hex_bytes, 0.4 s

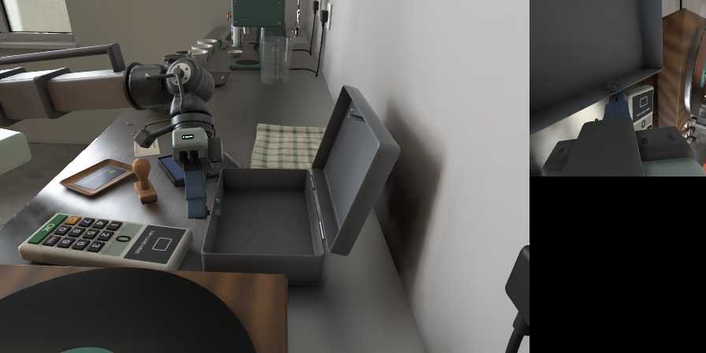R -103 344 508, 10 76 -64, -1 -64 -77, 2. Camera 380, 1 48 88, 100 -1 0

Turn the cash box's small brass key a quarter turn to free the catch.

8017FC7F86F67FC7E0FFF
